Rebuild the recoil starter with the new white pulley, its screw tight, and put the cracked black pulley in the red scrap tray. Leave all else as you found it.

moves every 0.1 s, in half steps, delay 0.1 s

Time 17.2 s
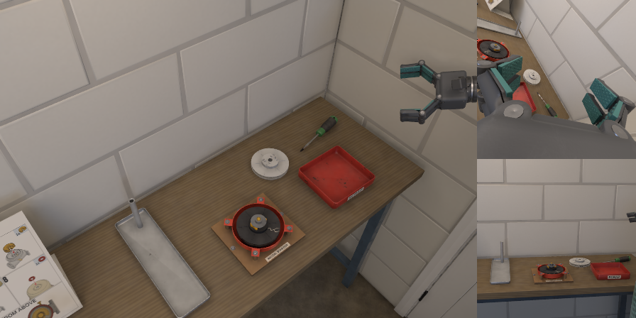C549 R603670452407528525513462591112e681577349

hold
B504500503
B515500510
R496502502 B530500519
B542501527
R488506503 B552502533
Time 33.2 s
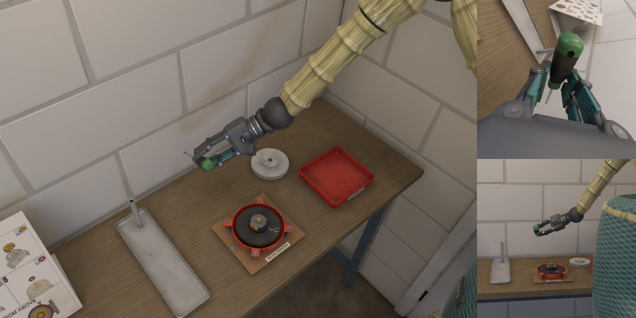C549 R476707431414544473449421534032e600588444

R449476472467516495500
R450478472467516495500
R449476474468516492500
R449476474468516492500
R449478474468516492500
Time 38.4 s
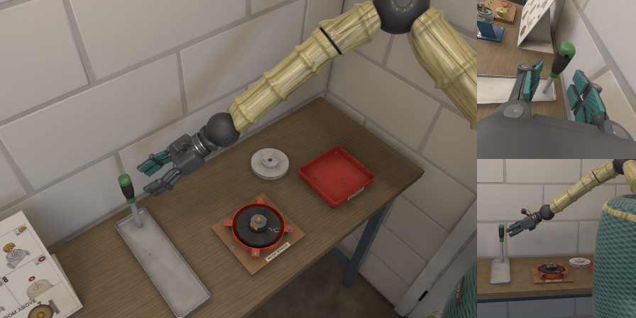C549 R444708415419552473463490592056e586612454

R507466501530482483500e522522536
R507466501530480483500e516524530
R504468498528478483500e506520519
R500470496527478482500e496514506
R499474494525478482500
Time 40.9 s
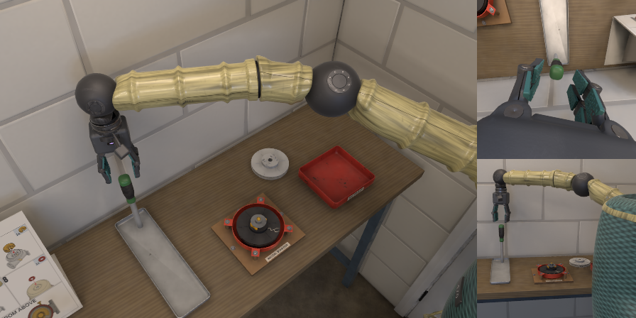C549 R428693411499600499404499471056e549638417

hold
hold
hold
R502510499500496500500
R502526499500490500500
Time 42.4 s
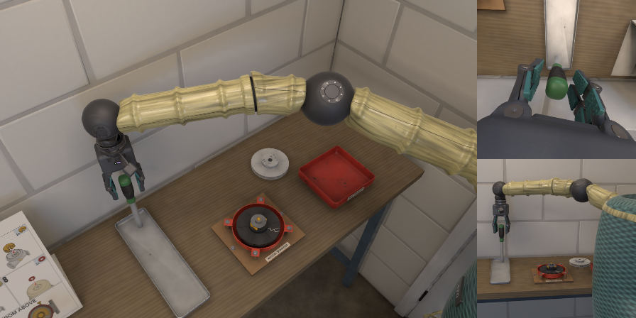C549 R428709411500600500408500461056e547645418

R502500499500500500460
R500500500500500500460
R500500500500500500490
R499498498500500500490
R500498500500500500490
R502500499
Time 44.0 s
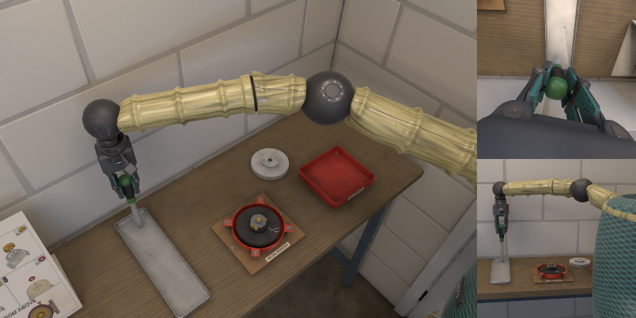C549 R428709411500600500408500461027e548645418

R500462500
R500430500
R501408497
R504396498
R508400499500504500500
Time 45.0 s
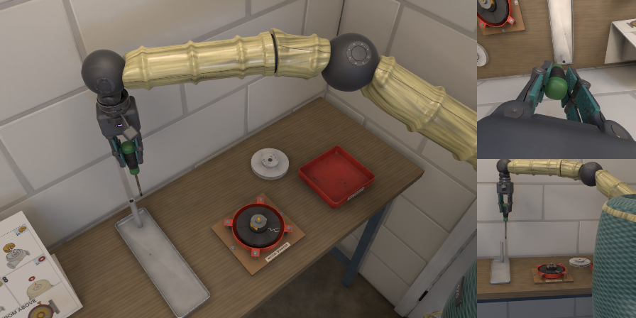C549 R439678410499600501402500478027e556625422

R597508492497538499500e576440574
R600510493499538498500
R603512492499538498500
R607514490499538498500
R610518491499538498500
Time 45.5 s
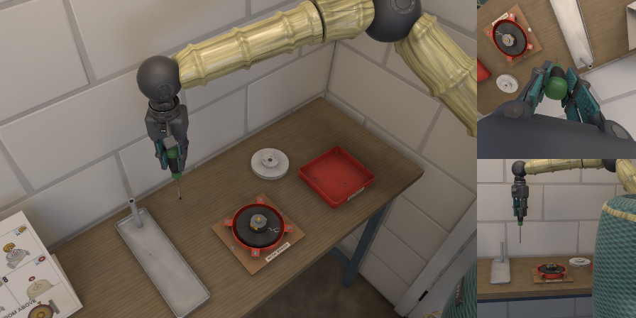C549 R465681408499600501401499513027e577609441

R610520491499536498500
R612522490498532496500e574460535
R611524488498530496500e574462529
R609526489499530498500e573466527
R604526489499528498500e568470525
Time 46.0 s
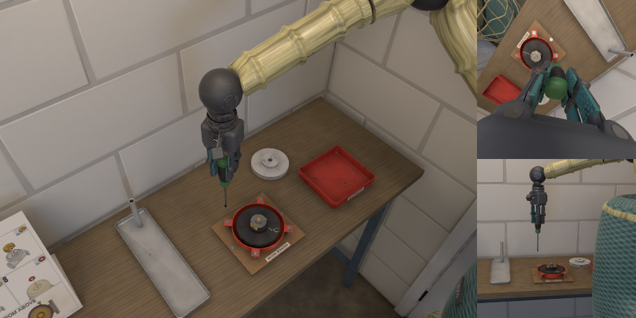C549 R494687406500600500410499543027e598597452

R595524489499524498500
R573520492499518498500
R548514494499512498500
R523508497
hold
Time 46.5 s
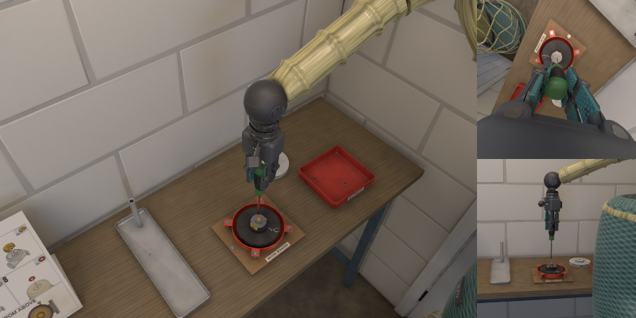C549 R514692404500600500418500558027e612591457

hold
hold
R499498498500526500500
R499498498500552500500
R499498498500574500500
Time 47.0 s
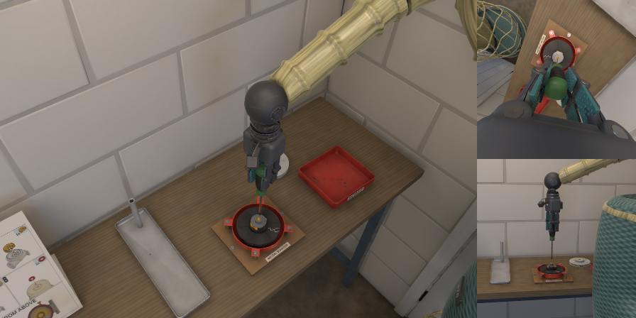C549 R514692404500600499427501568027e612591456

R499498498503590501500e501452447
R499498498502598499500
R501498497502598499500e500448435
R499498498502598499500
R499498498503600501500
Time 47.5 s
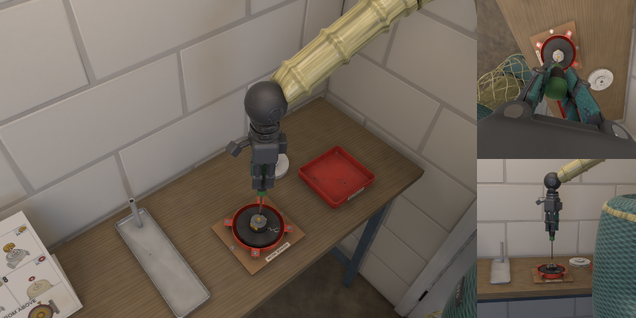C549 R514692403500600500503500600027e612579443

R499498498501600502500e497456425
R499498498500598500500
R499498498500598500500e492462418
R500498500502596499500
R500498500502582499500e495484463
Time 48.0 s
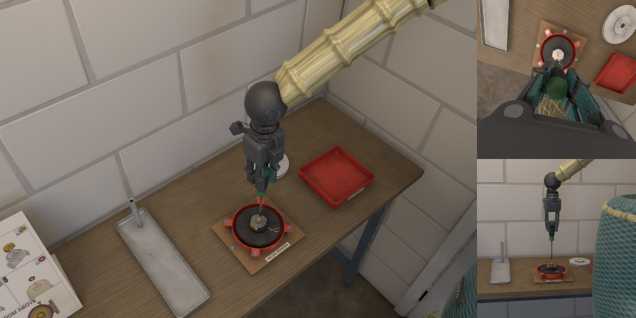C549 R514692403500600500582501557027e611568423

R499498498502562499500e500504511
R499500503500534500500
hold
R501498497500502500500
hold
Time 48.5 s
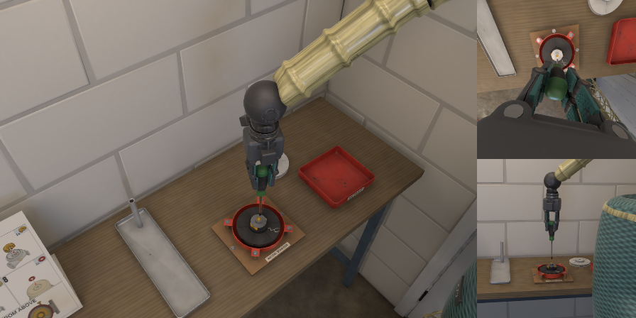C549 R514692404500600500597500522027e611566420

hold
hold
hold
R498504501e499508518
R497510503e496516530
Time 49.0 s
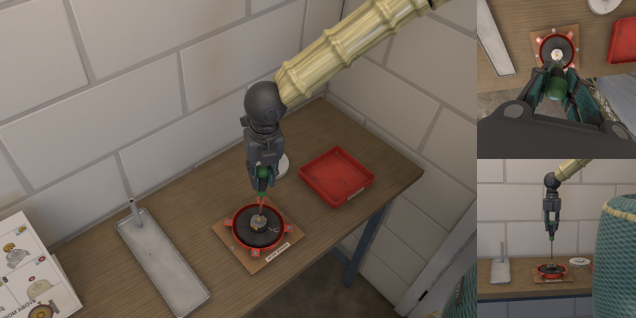C549 R514692403500600500598500522027e611566419

R495520509e493522538
R496524511e492528545
R498522505e491526539
R499520503e492520527
R499514498e495510513
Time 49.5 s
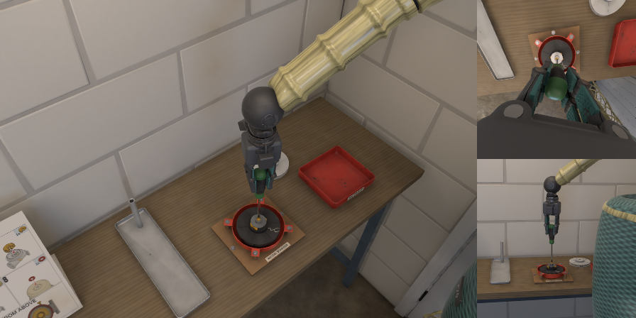C549 R513698405500600500598500522027e609572429

R500510500500496500500
R500510500500474500500
R500510500500446500500
R500510500498420501500
R502510499498402501500
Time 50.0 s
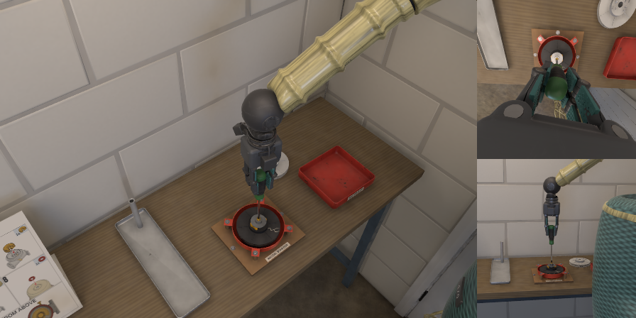C549 R513698405500600501588500548027e609576435

R501508497497396499500e501552567
R501508497497394499500e500552564
R501508497497392499500
R502508499497392499500
R502508499497394499500
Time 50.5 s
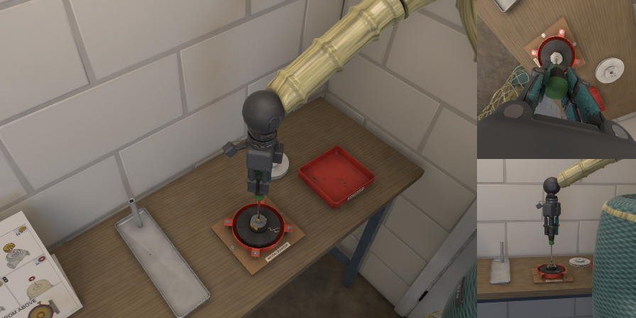C549 R513698404500600501510499599027e609588451

R504508498497394499500
R504508498497394499500
R503508501497394499500
R503508501497392499500e497546534
R503508501497392499500
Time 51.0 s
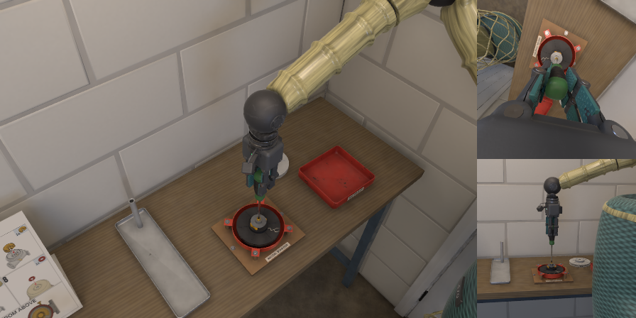C549 R513698404500600500423500563027e610602464

R503508501500394500500
R503508501500394500500
R501508502500392500500
R501508502499392498500
R501508502499392498500
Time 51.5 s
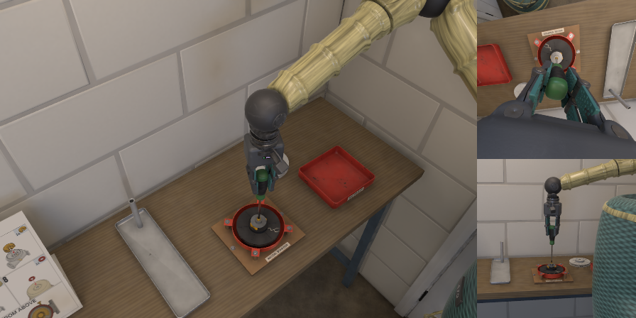C549 R514698405500600500405500470027e609612472

R501508502500394500500
R501508502500394500500
R501508502500392500500
R498508501500392500500
R498508501502396499500
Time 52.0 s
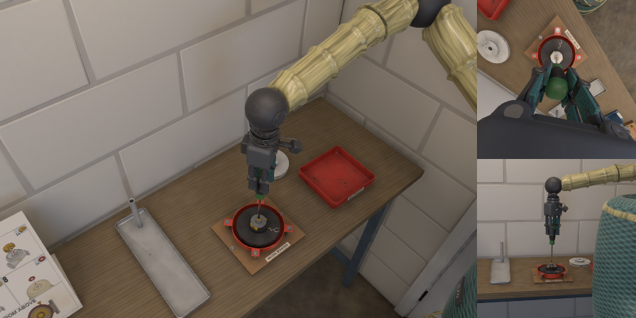C549 R514698405499600499473499404027e609622477

R498508501502412499500
R499508503500430500500
R499508503500460500500
R500508500503486501500
hold
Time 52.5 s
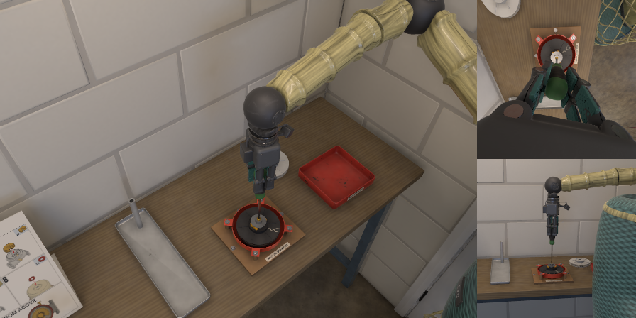C549 R513698406500600499533499406027e608628479

hold
R498500501
R499492503502504499500
R500490500502526499500
R501492497503554501500
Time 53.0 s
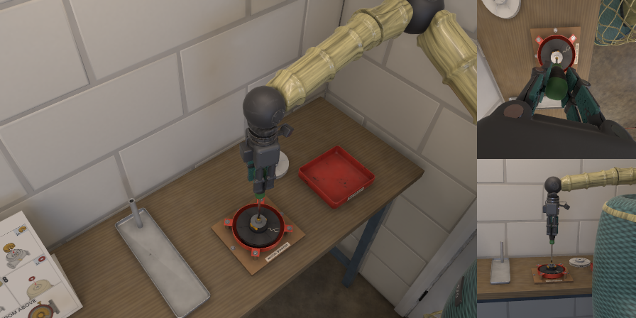C549 R513698406500600499530499405027e608628479

R500498496502580499500
R499498498502596499500
R500500500500602500500
R500498500500604500500
R501498497500604500500
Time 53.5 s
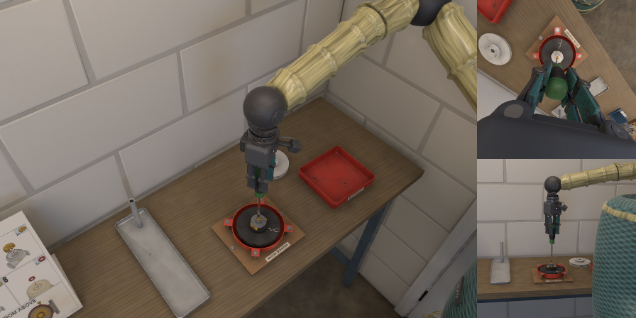C549 R513697406500600500451500413027e609620476

R499498498500604500500
R499498498500606500500
R500498500500608500500
R500498500502608499500
R499498498502608499500
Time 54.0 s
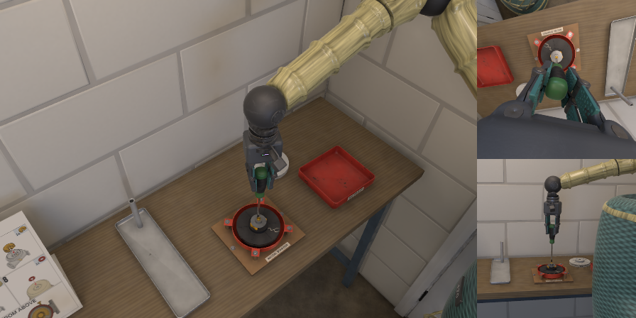C549 R513697406500600500400500493027e610611471

R499498498500610500500
R501500497500610500500
R502498499502610499500
R499498498502610499500
R498498496500608500500
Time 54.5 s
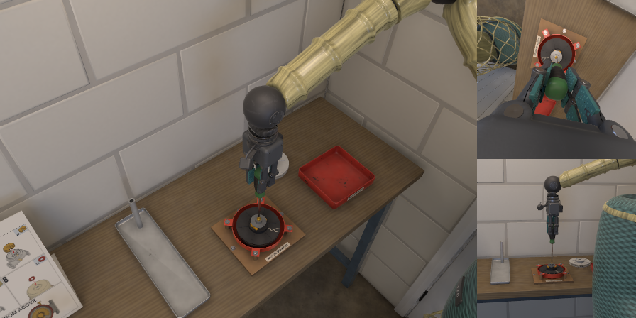C549 R513697406500600500443500582027e610600463

R499498498500608500500
R500498500502610499500
R500498500502610499500e500444441
R499498498503608501500
R501498497503608501500
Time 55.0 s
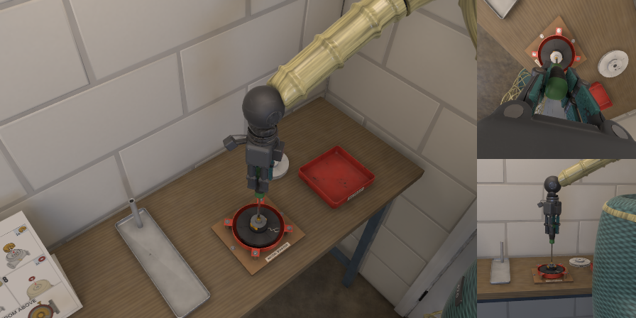C549 R513697405500600499540500592027e611587451

R502498499502610499500
R500500500500610500500
R497500499500596500500e496470451
R499498498502576499500e496484471
R501498502502548499500
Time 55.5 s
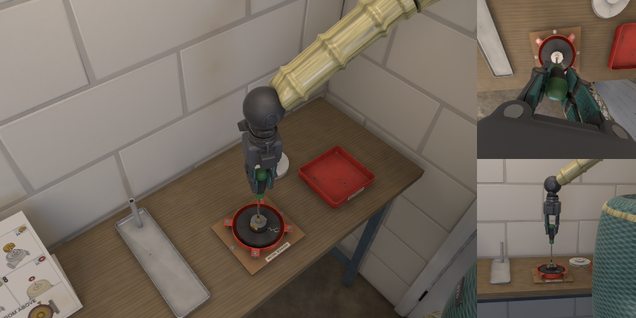C549 R513697405500600500598500520027e610575434

R501500502500520500500
R501500497
hold
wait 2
R499500498
R501506497
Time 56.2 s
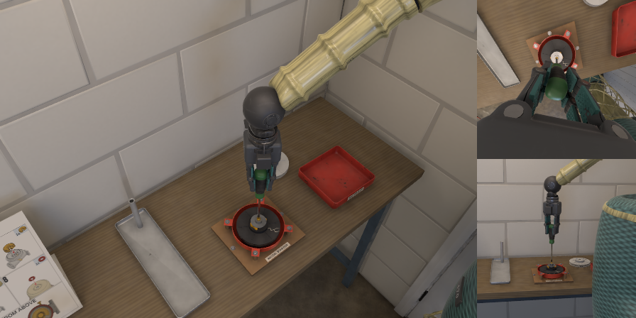C549 R513697405500600500600500505027e610573432

R501514497500498500500
R500512500500466500500
R500508500500422500500
R498506501498396501500
R499506503496390500500
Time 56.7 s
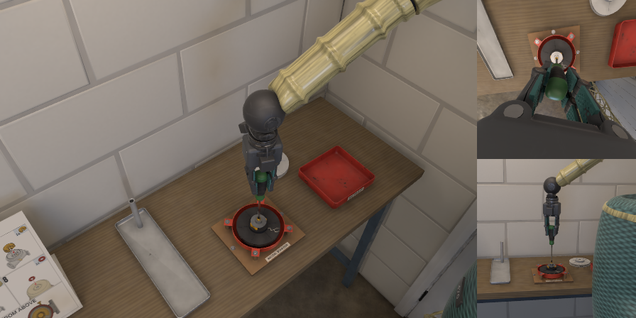C549 R513698404500600501595499532027e609577437

R500506500496388502500e503556571
R501506497498388501500
R501506497498388501500
R500506500497388499500
R501506502496388500500
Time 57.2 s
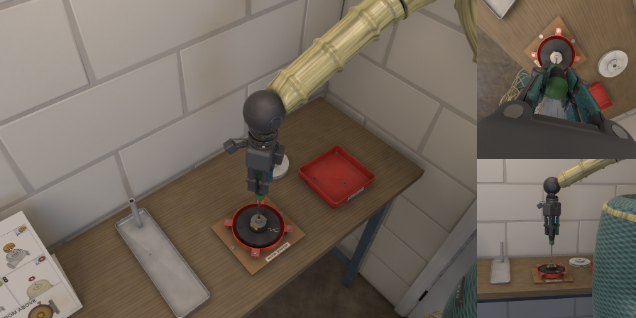C549 R513698404500600501521499598027e610591454

R503506501496388500500
R502506499498386501500
R502506499497386499500
R500506500497390499500
R501506502497392499500
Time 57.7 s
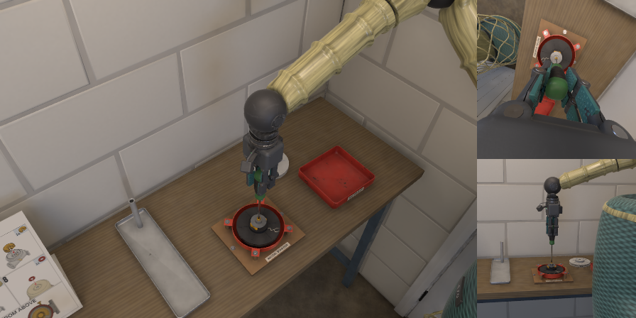C549 R513698405500600501426499567027e610605466

R503506501497392499500
R502504499500392500500
R502504499500392500500
R501504502499392498500
R501504502499394498500
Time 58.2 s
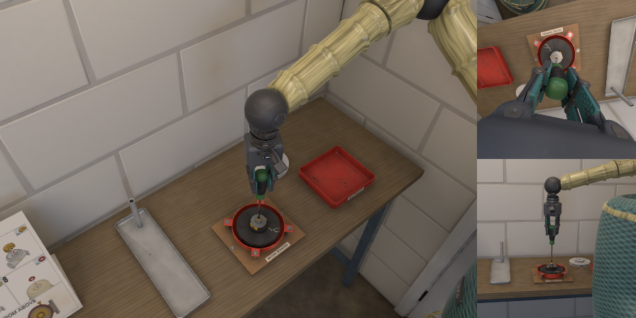C549 R514698405499600500404500474027e609616473

R501504502499394498500
R503504501500392500500
R501504502500392500500
R501504502502394499500
R501504502502394499500
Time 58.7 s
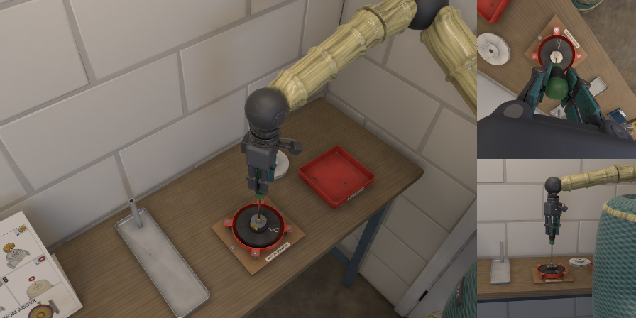C549 R514698405499600499469499405027e608625478

R501502502502402499500
R501494502502440499500
R501488502502486499500
R500488500502526499500
R498494496502556499500
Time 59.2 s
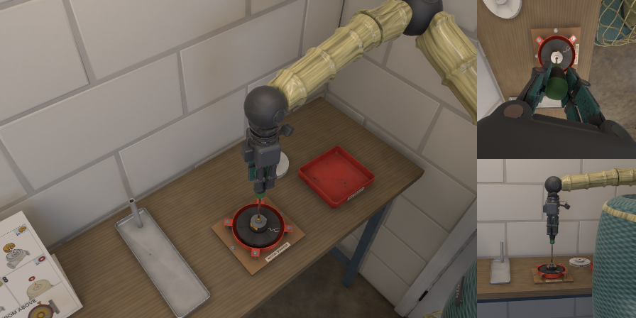C549 R514697406500600500532500405027e608629479

R498498496502582499500
R499500498500596500500
R500498500500602500500
R502498499500604500500
R500498500500604500500
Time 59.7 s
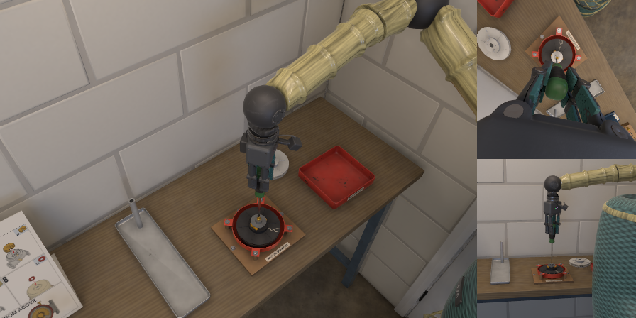C549 R514697405500600500459500409027e608622476

R499498498500604500500
R499498498502604499500
R501500497502604499500
R501498497500606500500
R500498500501608502500
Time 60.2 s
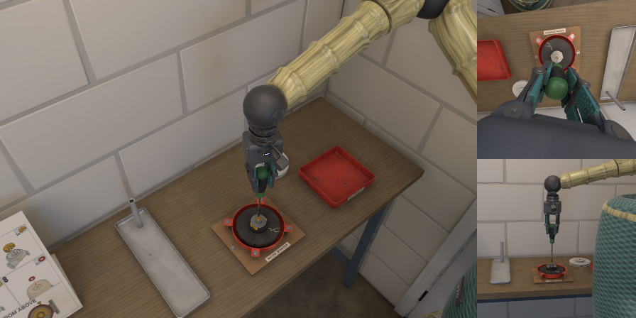C549 R514697405501600500401501484027e609613472

R500498500500608500500
R499498498502608499500
R499498498502610499500
R499500498500610500500
R502498499500610500500
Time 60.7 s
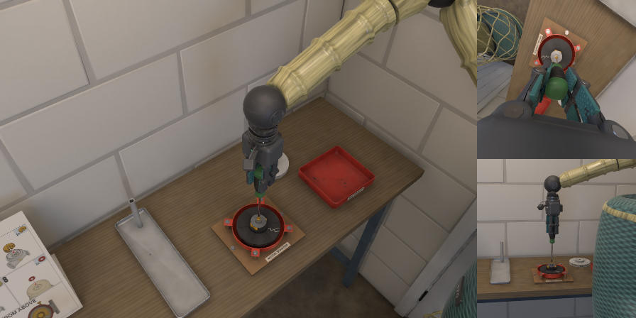C549 R513696405500600500434500575027e610602465

R502498499502608499500
R499498498502608499500
R499500498502610499500
R499498498503610501500
R500498500501610502500
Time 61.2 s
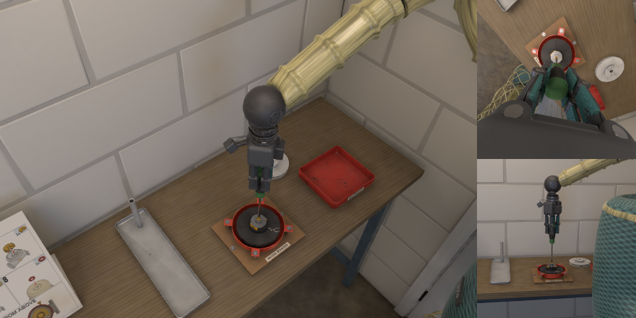C549 R513697405500600500530500595027e611589454

R499498498500608500500
R499500498500608500500e495448428
R499498498502596499500
R501498497502578499500
R500498500502548499500
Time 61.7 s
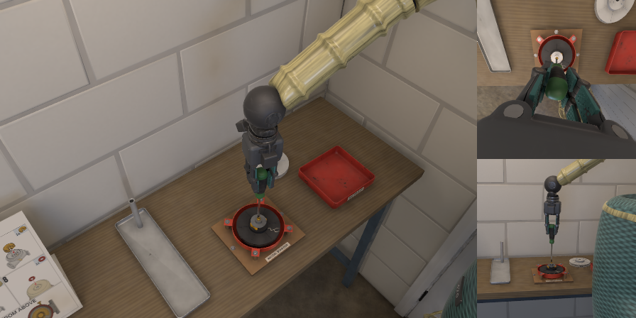C549 R513696405500600500596500527027e610576437

R501500502500520500500
hold
hold
R499498498
R499498498
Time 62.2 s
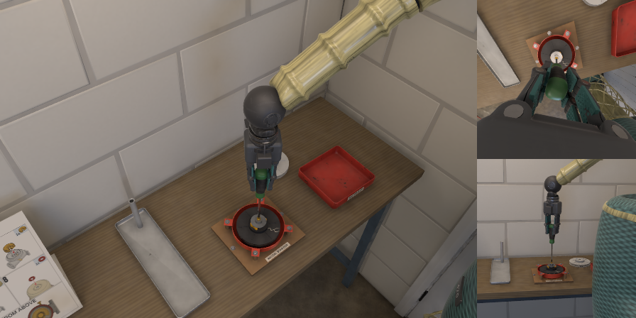C549 R513697405500600500600500505027e610573432

hold
R499498498
R499498498
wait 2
R500500500
R502502499
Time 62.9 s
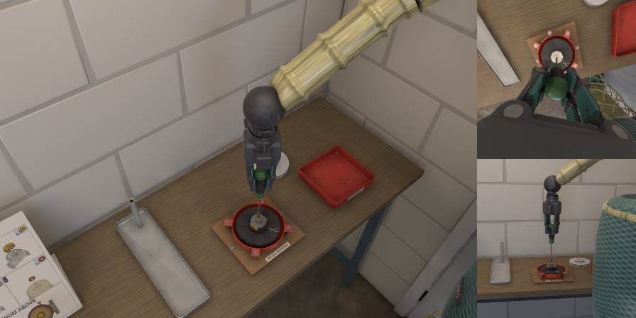C549 R513696405500600500600500505027e610573432

R502510499
R500514500500492500500
R500510500500454500500
R500506500500412500500
R501506502498392501500e504550575
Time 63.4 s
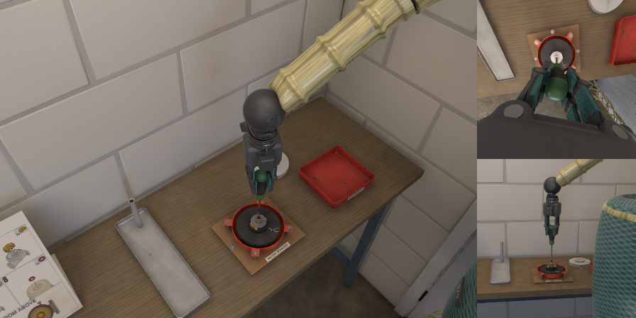C549 R513698405500600501596500528027e609575435

R501506502498388501500
R500506500498388501500
R500504500497388499500
R500504500497388499500
R501504502497388499500
